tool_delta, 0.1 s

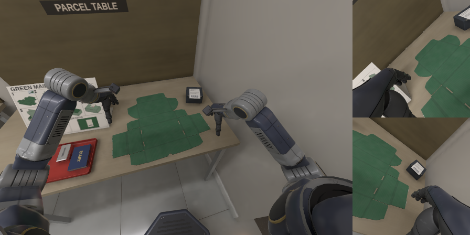R 172 437 372, 0 100 0, -11 0 99, 96, tips 15 -12 123, 21 106 124, 4 106 125, -13 107 122, -28 104 102. L -283 391 402, 0 100 0, 11 0 -99, 96, tips 15 12 123, 21 -106 124, 4 -106 125, -13 -107 122, -28 -104 102. Base. Head -6 47. Camera 1447, 0 73 68, 100 0 0

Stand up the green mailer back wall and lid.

R509549516501503499491t500510501i500490501m500489500r500489500l500492504 L485488548492501489491t500490501i500510501m500511500r500511500l500508504 B500500500
